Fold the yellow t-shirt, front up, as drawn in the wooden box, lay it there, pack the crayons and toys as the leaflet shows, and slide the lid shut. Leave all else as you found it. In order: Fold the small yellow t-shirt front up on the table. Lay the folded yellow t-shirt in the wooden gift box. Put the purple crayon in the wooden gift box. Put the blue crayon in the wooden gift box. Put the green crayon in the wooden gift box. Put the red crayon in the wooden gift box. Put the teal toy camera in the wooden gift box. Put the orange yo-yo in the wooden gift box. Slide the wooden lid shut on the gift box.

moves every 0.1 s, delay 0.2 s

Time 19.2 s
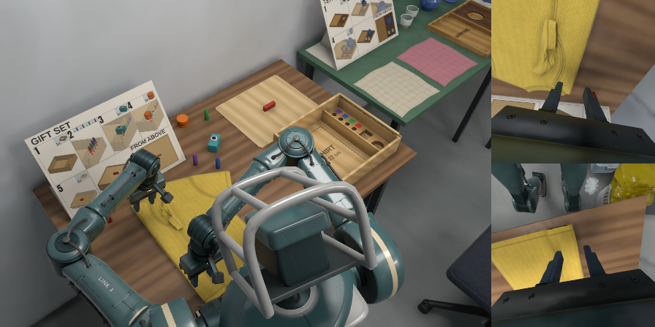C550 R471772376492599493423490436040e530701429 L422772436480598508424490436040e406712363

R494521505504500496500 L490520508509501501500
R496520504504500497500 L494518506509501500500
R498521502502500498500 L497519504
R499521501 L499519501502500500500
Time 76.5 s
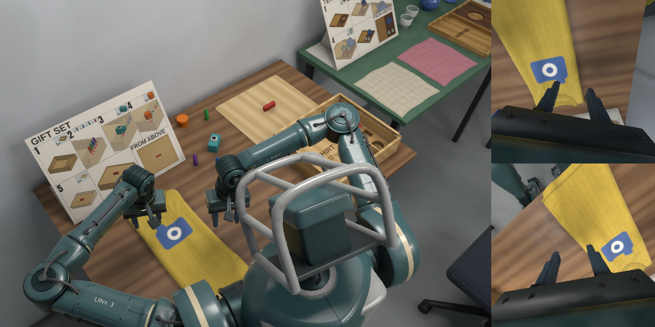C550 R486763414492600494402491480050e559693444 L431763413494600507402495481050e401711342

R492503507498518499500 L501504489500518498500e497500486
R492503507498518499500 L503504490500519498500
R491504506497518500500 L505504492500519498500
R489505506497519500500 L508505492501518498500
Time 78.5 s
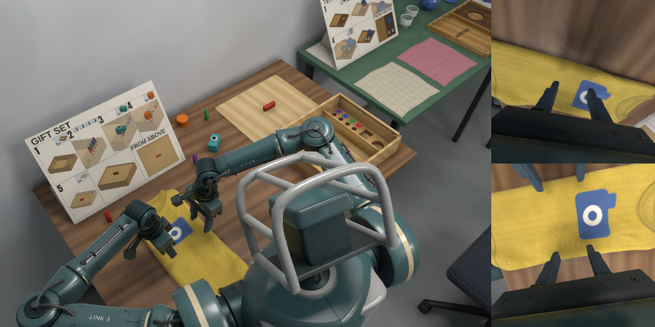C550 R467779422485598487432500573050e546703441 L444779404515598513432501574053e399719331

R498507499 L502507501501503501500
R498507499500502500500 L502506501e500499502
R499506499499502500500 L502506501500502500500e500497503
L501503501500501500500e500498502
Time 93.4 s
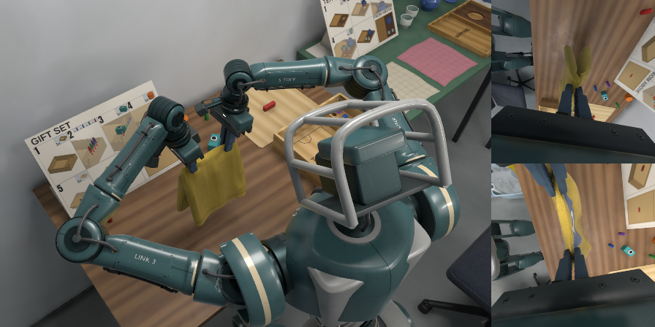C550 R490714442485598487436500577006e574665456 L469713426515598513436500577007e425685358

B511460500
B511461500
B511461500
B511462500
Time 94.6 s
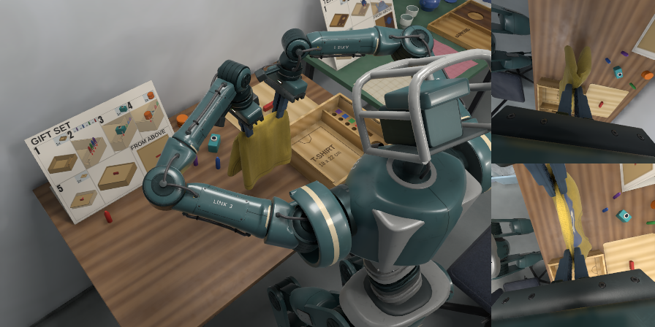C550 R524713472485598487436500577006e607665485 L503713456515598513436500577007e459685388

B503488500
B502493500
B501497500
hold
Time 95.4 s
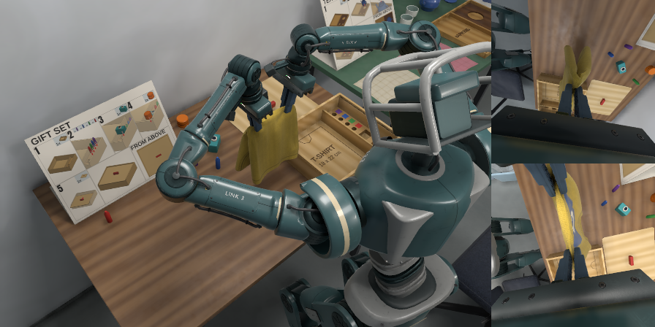C550 R529713476485598487436500577006e612665489 L507713460515598513436500577007e464685392

B501495500
B502494500
B502493500
B502493500
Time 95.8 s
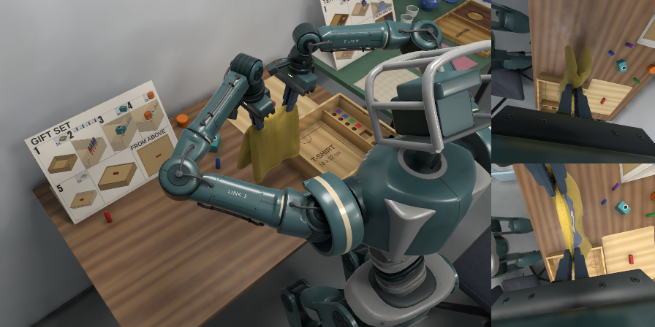C550 R530713477485598487436500577006e613665490 L509713461515598513436500577007e465685393

B502492500
B503491500
B503491500
B503491500
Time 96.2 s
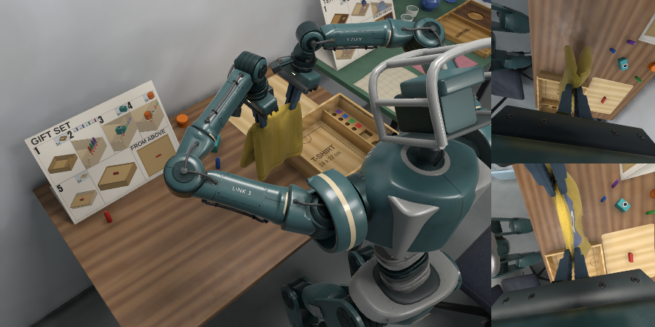C550 R532713479485598487436500577006e615665492 L511713463515598513436500577007e467685395

B502490500
B503490500
B503490500
B503489500
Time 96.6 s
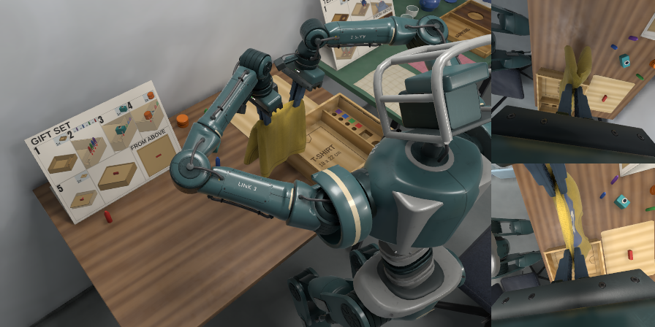C550 R536714482485598487436500577006e618665495 L514713466515598513436500577007e470685398

B503489500
B503489500
B503489500
B503489500
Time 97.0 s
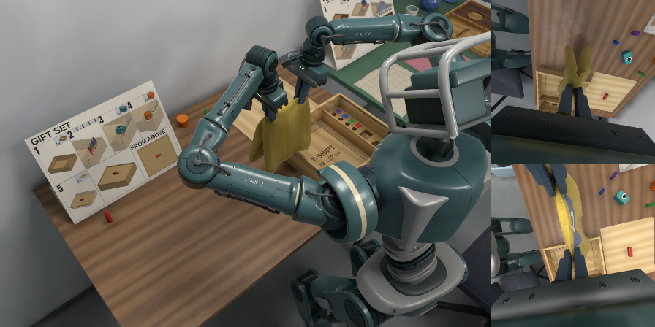C550 R540713486485598487436500577006e623665499 L518713469515598513436500577007e474685402

B503490500
B503490500
B503490500
B502491500
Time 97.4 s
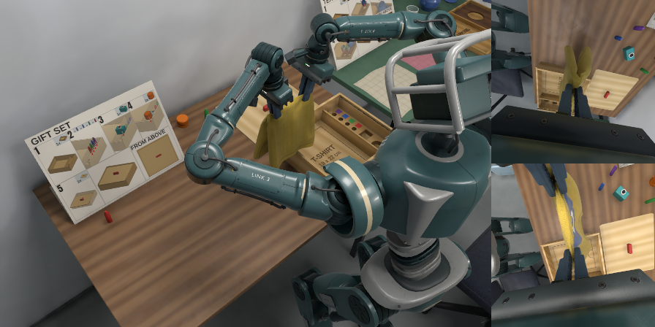C550 R543713489485598487436500577006e626665502 L522713472515598513436500577007e478685405

B502492500
B502492500
B502492500
B502493500
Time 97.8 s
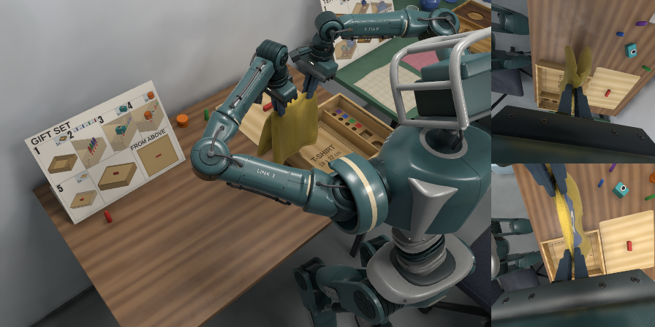C550 R546713491485598487436500577006e628665504 L524713474515598513436500577007e480685406

B502494500
B502495500
B501496500
B501497500
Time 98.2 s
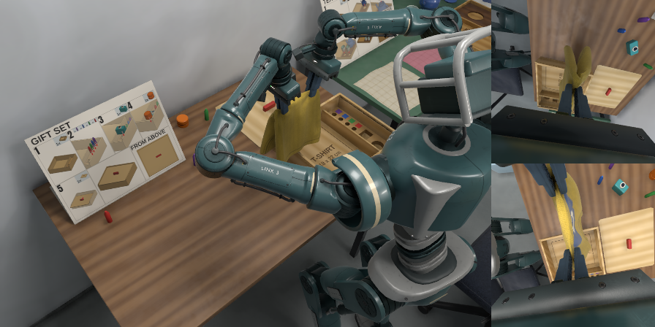C550 R548713493485598487436500577006e631665506 L526713476515598513436500577007e482685409

hold
B500499500
hold
hold
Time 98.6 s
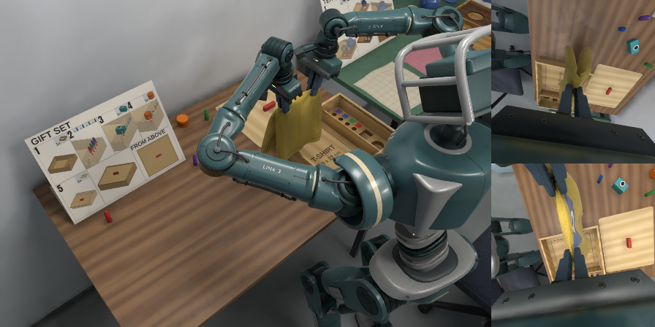C550 R549713494485598487436500577006e632665507 L527713477515598513436500577007e483685410

hold
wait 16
R503500505 L503500505
R506500510501500501500 L507500510501500501500
R509500514 L509500514
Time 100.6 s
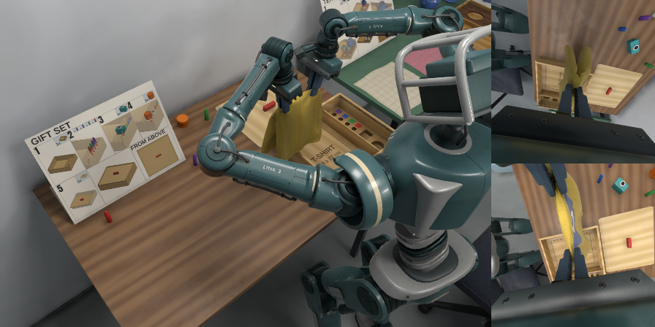C550 R549713494485598487436500577006e632665507 L527713477515598513436500577007e484685410

R509500515501500501500 L509500515501500501500
R509500516502500501500 L509500516502500501500
R509500518 L509500518502500501500
R509500520502500501500 L509500519502500501500
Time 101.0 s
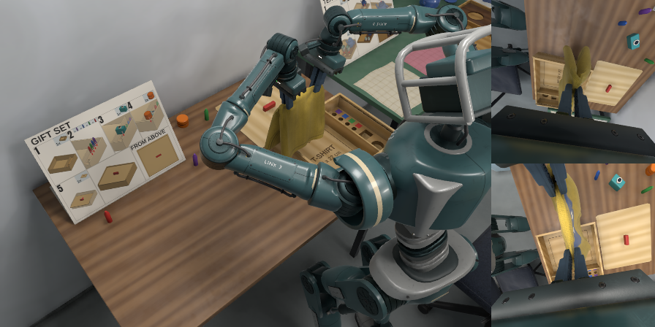C550 R552713499484598489436498577006e635665509 L530713482514598514436499577007e485684415

R509500521502500502500 L509500521502500502500
R508500522502500502500 L508500522502500502500
R508500523502500502500 L508500523502500501500
R507500524502500501500 L506501523503500501500
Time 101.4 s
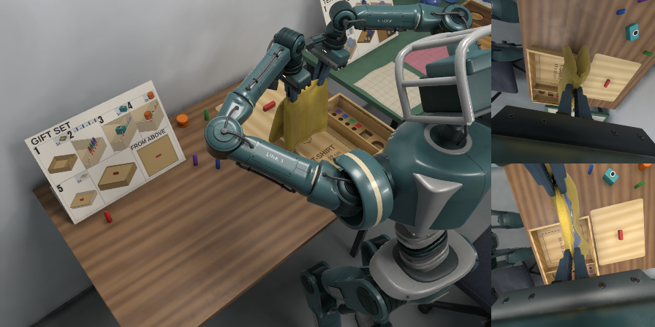C550 R555714507482598491436495577006e640666511 L534713490512598516436495577007e488683422

R505500524502500501500 L505501524503500502500
R504500524503500502500 L504501524503500502500e510495516
R503500525503500502500 L503500525502500502500
R502500525503500502500 L502500525503500502500
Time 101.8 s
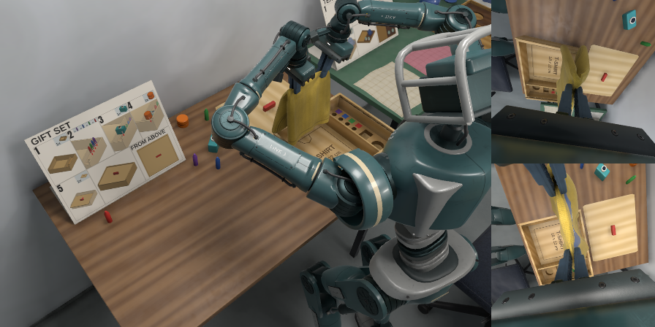C550 R558714516480598494437492577006e644668513 L537713500510598519437491577007e491682430

R500500525502500502500 L500501525503500502500
R497501525503500503500 L497501524503500502500
R495501526504500503500 L495501525503500503500
R492501527504499503500 L493502528504500504500
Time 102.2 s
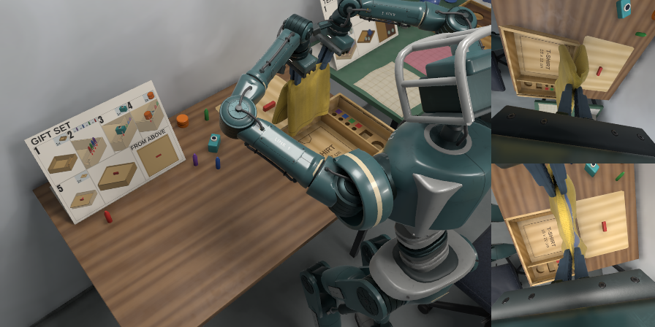C550 R559714528476597498437486576006e645670514 L537713511507597523437486576007e497681438

R490502530505500504500 L490503530505500504500
R488503530505500504500 L488503531505500504500
R488504528505500504500 L488504528505500504500e509499511
R489505523505500504500 L490505523505500504500e506499507
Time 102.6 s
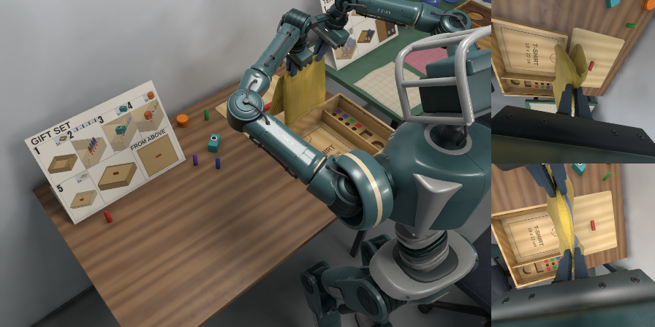C550 R556714538472596503437480575006e642672514 L535714522503596528438480576007e500681442

R492506517505500504500 L492506517505500503500
R495510510504500503500 L495511510504500503500
R497516505503500503500 L497516505504500503500
R498520503503500503500 L498520502503500502500
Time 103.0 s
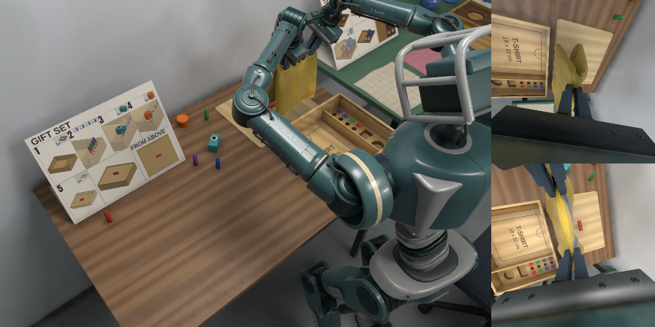C550 R552716548467594509439471574006e638675514 L530716532498594534439472574007e503682446

R499522502503500502500 L499521501503500502500
R500521500502500502500e504505504 L500520500
R501518498 L501518498502500501500
R503514497502500501500 L503516496502500501500
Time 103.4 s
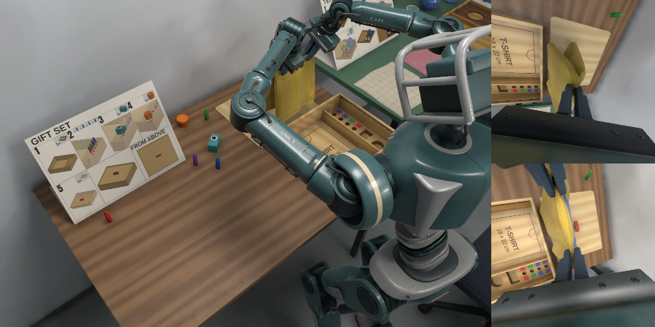C550 R551725550464592513440466572006e641679516 L529725533494592538440466573007e501686445

R504513495502500501500 L504513495
R505512494 L506511494501500501500
R505510494500500501500 L505509494e497499496
R503506496 L503506496
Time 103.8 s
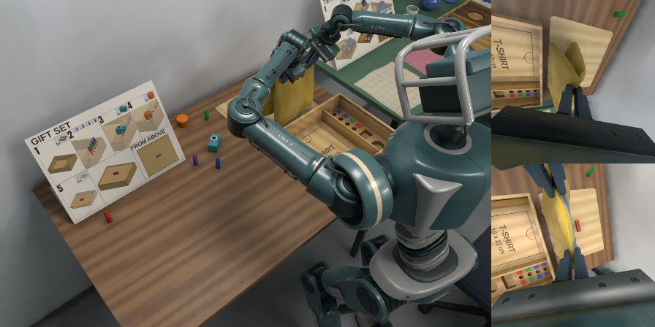C550 R552732548462591515440464572006e645680518 L531731532493591540441464572007e499689444

hold
hold
hold
hold
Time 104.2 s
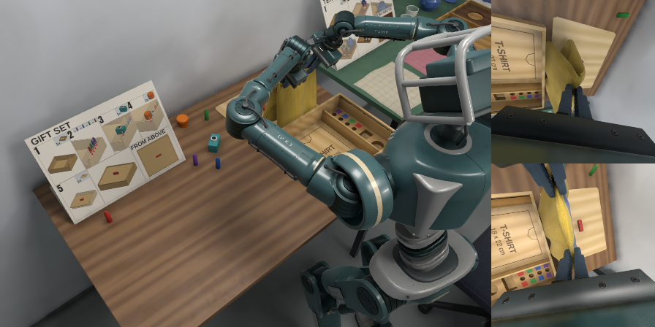C550 R553734547461591515441463572006e646680518 L532733530492591541441463571007e499689443

hold
hold
hold
hold
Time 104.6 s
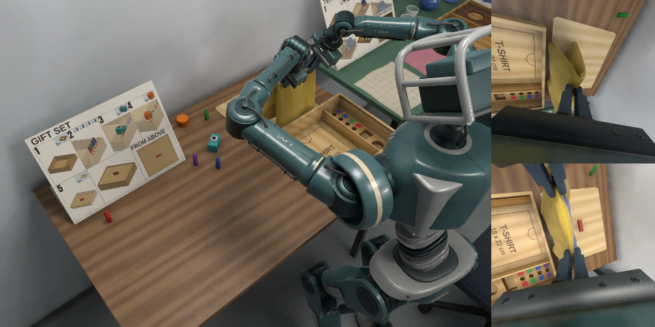C550 R553734547462591515441463572006e646680518 L532733530492591541441463572007e499689443

hold
hold
hold
hold
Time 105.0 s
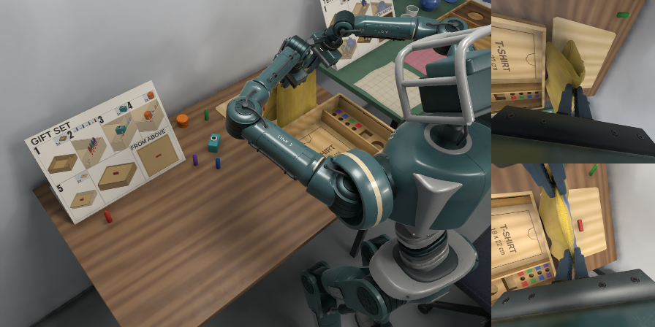C550 R553734547462591515441463572006e646680518 L532733530492591541441463572007e499689443

hold
hold
hold
hold
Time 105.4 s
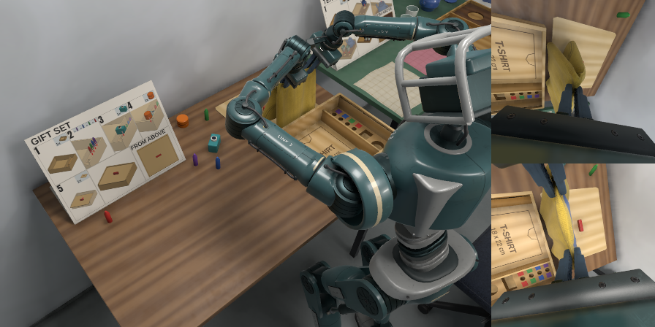C550 R553734547462591515441463572006e646680518 L532733530492591541441463572007e499689443

hold
hold
hold
hold
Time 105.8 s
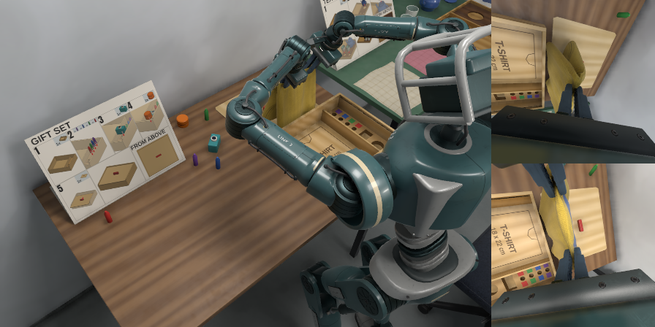C550 R553734547462591515441463572006e646680518 L532733530492591541441463572007e499689443

hold
hold
hold
L500500499
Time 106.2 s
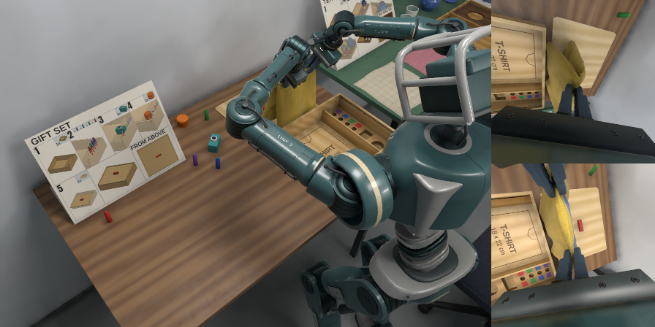C550 R553734547462591515441463572006e646680518 L532733530492591541441463572007e499689443

R502500497501500500500 L503500497
R505500494501500501500 L505500494501500501500
R507501491501500501500 L507500491
R509501490501500501500 L508501490501500501500
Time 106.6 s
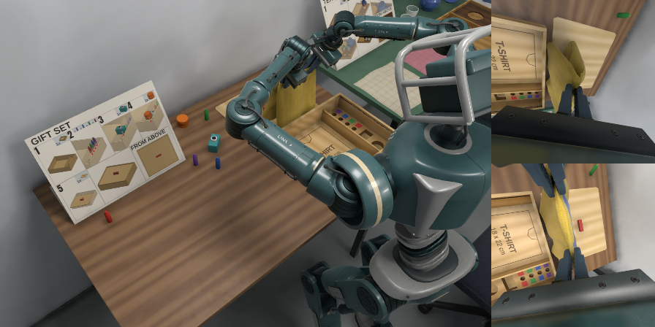C550 R553734547462591515441463571006e647680518 L532733530492591540441463572007e498689443

R509502490 L509502489
R510502489501500501500 L510503488501500501500
R510503488 L510503487501500501500
R510503487501500501500 L510503487501500501500
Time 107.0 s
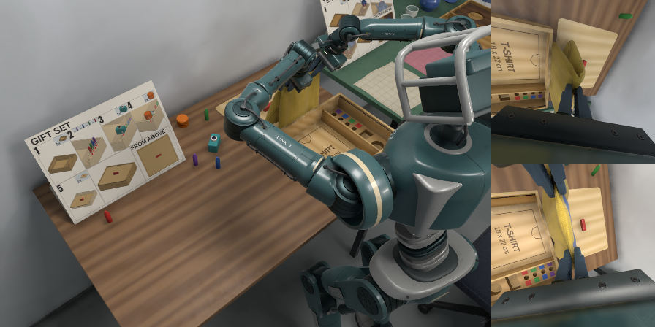C550 R557734543461590516441462571006e652679519 L535734526491590542441462571007e497689442

R511504486502500501500 L511504486501500501500
R512505486 L512505486501500501500
R513506485501500501500 L513505485501500501500
R513507485501500501500 L513506485501500501500
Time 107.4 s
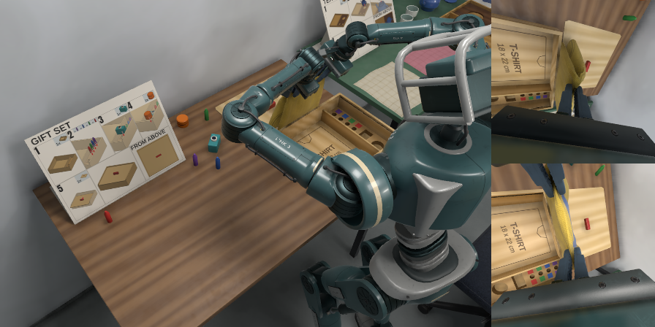C550 R561736537459590518442459570006e657678519 L540735521490590543442459570007e496689440

R512507485501500501500e513497499 L512508485501500501500
R512509485501500501500e512495498 L512509485501500501500
R512510485501500501500e512498499 L512510485502500501500e500500500
R512511485501500501500 L513511485
